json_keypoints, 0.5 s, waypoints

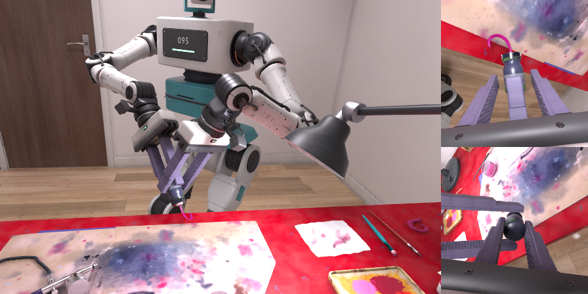R 489 284 101, 26 69 -67, 15 -72 -68, 32. L 489 291 102, 23 -42 -88, 95 -7 29, 56. Camera 931 732 454, -75 -54 -38, -60 80 5
{"right": {"points": [458.0, 201.4, 181.8, 485.5, 303.3, 118.9, 493.4, 265.6, 83.3]}, "left": {"points": [461.5, 341.8, 207.0, 525.8, 288.6, 112.7, 453.0, 294.2, 90.8]}}

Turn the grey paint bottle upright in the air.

{"right": {"points": [457.7, 198.9, 180.7, 486.2, 299.1, 117.3, 490.9, 269.0, 86.6]}, "left": {"points": [439.4, 368.4, 264.4, 507.3, 319.8, 170.2, 435.8, 328.0, 145.2]}}
